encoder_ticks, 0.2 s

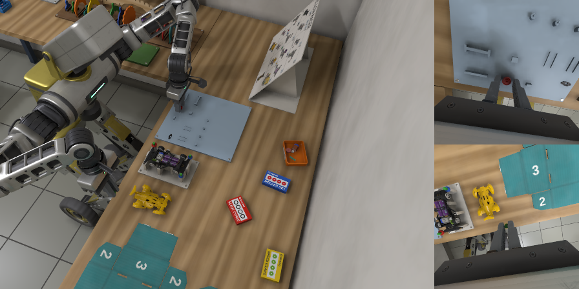R joints 149 66 -118 114 -67 97 -139, 372 -298 146, 20 1 -98, 7 -100 0, 8. L joints 127 45 -112 123 114 -81 75, 341 154 29, -1 0 -100, 7 -100 0, 26. Torso joints 175. Base. Camera 784 -617 1034, -20 54 -82, 91 41 5
3741,2800,709,3340,1290,3155,463,8,3491,2558,768,3452,3349,1130,2907,26,175,0,0,2048

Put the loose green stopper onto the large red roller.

3741,2800,709,3340,1290,3155,463,0,3492,2563,769,3456,3346,1134,2908,0,175,0,0,2048
